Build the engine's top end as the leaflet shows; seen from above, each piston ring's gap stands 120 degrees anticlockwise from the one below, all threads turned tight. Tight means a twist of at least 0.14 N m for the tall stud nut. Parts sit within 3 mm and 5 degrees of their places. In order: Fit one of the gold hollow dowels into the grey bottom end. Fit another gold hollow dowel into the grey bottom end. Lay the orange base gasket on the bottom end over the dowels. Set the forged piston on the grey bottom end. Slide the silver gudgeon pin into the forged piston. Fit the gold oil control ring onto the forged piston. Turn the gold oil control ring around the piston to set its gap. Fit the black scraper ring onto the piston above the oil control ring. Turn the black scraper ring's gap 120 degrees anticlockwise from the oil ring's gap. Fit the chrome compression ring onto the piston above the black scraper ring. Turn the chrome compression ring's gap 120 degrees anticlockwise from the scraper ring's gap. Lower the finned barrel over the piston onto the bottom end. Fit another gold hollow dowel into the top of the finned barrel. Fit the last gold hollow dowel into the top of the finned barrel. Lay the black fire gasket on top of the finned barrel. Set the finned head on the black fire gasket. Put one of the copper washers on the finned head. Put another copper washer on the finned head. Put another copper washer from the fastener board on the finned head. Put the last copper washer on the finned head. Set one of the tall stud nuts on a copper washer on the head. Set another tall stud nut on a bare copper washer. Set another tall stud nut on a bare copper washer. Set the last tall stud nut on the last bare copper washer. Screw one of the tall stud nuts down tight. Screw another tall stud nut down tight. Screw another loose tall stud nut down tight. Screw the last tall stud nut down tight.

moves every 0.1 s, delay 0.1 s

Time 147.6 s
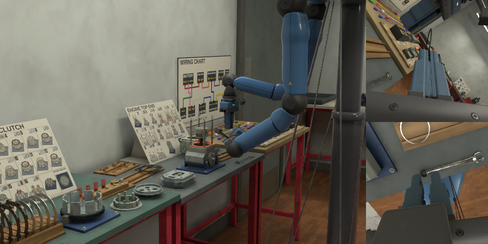C509 R553598811500600500566500576013e630550790 L558593775514486598570431480001e602550685

L502485496503511530500
L501485497503510530500
L500486498502510530500
L500488500501510530500
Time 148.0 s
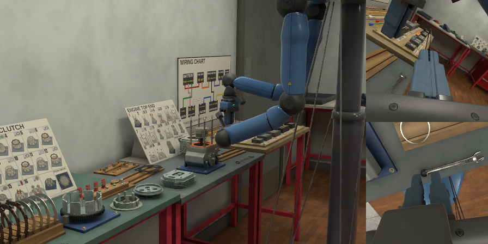C509 R553598811500600501566500576013e630550789 L558587773535494594589471465001e600551687

L498488501500510531500
L497489502500510531500
L495490504499509530500
L494491505498509530500
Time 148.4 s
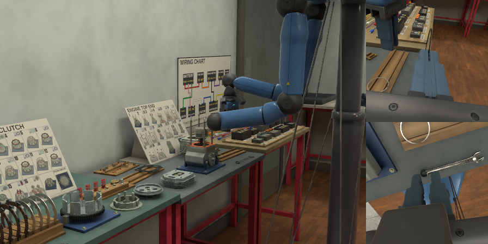C509 R553598811500600501566500576013e630550790 L557582773547515587586514451001e599551688

L493492506497509530500
L491493508495508530500
L489494509494508530500
L486495510493508530500
